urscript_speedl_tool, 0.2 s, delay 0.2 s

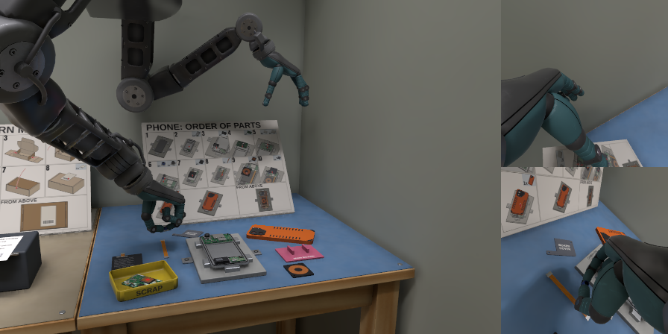R -188 326 846, 3 100 3, 81 -4 58, 1, tips 18 35 106, 18 56 108, 6 44 64, -10 42 56. L 98 39 1106, 0 100 0, -95 0 -30, 96, tips 15 12 123, 21 -106 124, 4 -106 125, -13 -107 122. Base. Camera 368, 0 20 98, 100 -1 0

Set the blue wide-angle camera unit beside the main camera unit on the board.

speedl(in_tool([-0.072, 0.150, 0.026, 0.00, -0.02, 0.59]), a=5) # right
rq_move(254) # right
set_thumb([0.000, 0.000, 0.000]) # right
set_index([0.000, 0.000, 0.000]) # right
set_middle([0.000, 0.000, 0.000]) # right
set_ring([0.000, 0.000, 0.000]) # right
speedl(in_tool([0.000, 0.000, 0.000, 0.00, 0.00, 0.00]), a=5) # left
rq_move(0) # left
set_thumb([0.000, 0.000, 0.000]) # left
set_index([0.000, 0.000, 0.000]) # left
set_middle([0.000, 0.000, 0.000]) # left
set_ring([0.000, 0.000, 0.000]) # left
set_base([0.000, 0.000, 0.00])
